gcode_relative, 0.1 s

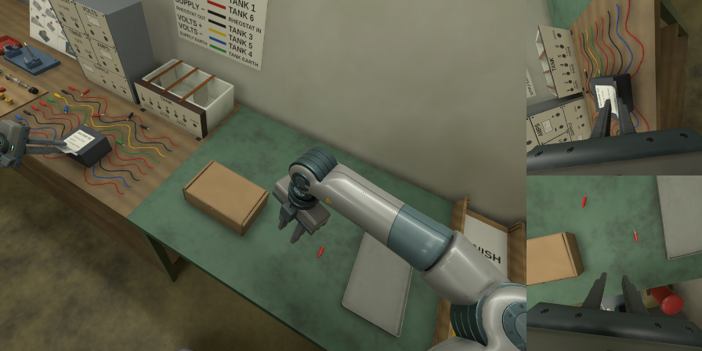R 576 -129 1047, 0 0 -100, -50 -87 0, 36. L 599 672 958, 70 -9 -71, -70 8 -71, 14. Base. Camera 244 -118 1687, 59 14 -80, 36 -93 10

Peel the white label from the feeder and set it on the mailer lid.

T2 G91 G1 X0.0 Y-0.3 Z-0.4 A0.0 B0.0 C0.0 S0.0
